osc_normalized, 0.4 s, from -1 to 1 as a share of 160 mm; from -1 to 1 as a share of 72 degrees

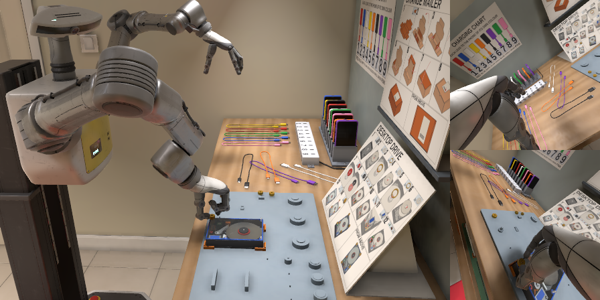R 469 -128 49, 3 2 -100, 83 55 4, 7, tips 17 34 122, 18 68 123, 7 47 80, -11 43 71. L 451 419 336, 0 0 -100, -100 0 0, 104, tips 9 10 133, 25 -112 135, 6 -113 135, -11 -113 131. Base. Camera 605 -1133 662, -9 92 -38, 100 9 -2

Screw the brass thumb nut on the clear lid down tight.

[-0.004, -0.002, -0.004, -0.002, 0.001, -0.615, 1.00, 0.003, 0.016, 0.000, 0.000, -0.038, 0.001, 0.000, 0.000, 0.000, 0.000, 0.000, 0.000, 0.000, 0.002, -0.001, 0.000, 0.000, 0.000, -1.00, 0.000, 0.000, 0.000, 0.000, 0.000, 0.000, 0.000, 0.000, 0.000, 0.000, 0.000, 0.000, 0.000, 0.000, 0.000]
